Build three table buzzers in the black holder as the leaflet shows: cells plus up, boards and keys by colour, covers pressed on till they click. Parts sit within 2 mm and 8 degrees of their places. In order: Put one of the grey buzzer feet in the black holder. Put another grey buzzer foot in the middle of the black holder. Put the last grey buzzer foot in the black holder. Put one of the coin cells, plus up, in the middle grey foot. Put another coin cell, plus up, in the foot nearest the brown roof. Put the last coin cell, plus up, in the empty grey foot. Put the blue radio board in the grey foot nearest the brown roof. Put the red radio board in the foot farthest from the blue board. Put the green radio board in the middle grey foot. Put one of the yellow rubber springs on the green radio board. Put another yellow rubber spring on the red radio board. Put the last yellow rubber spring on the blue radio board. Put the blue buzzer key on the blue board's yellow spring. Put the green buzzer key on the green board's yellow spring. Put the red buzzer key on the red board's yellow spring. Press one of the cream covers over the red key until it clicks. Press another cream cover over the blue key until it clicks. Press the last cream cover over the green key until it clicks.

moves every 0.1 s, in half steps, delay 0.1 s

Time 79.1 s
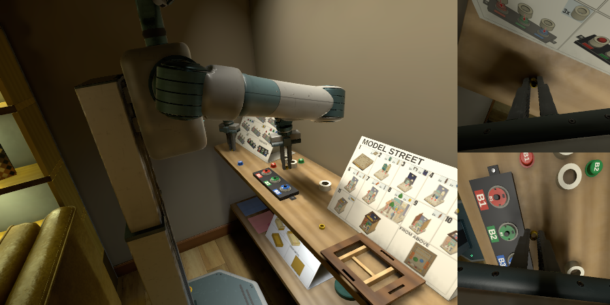C524 R543647510500600501600500504016e561555430 L481664617500600500582500443015e419539603

R414522471
R447532481
R473526490
hold
hold
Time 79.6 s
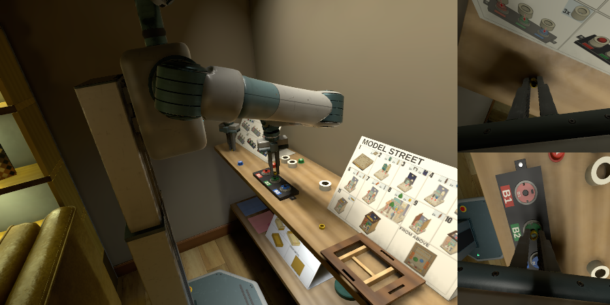C524 R530651506500600500600500504016e560558429 L481664617500600500582500443015e419539603

hold
hold
R500504498e498496506
R500508498
R500510498
R500508498
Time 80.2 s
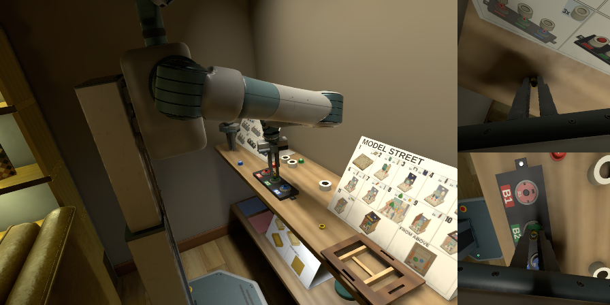C524 R530653506500600500600500504016e560559430 L481664617500600500582500443015e419539603

hold
hold
hold
R498500496
R498500496500500500503
hold
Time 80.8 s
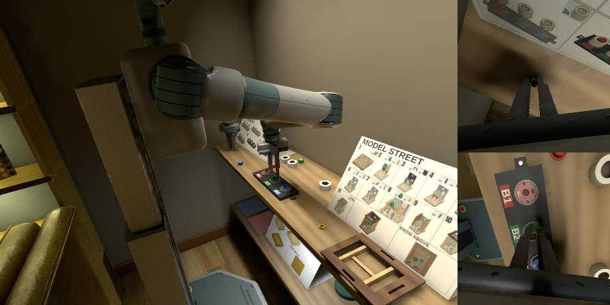C524 R530654506500600500600500504016e559559430 L481664617500600500582500443015e419539603

R498500498
hold
hold
R498502498
R500504498
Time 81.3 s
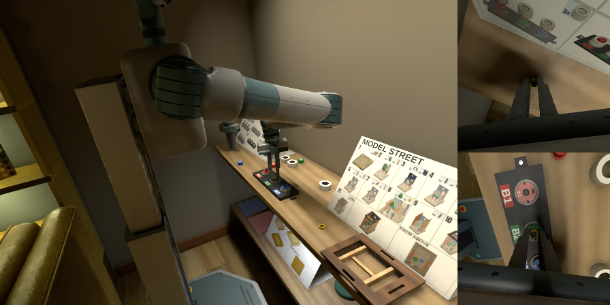C524 R530654506500600500600500504019e559559430 L481664617500600500582500443015e419539603

R500506498
R500508498
R498506498
hold
hold
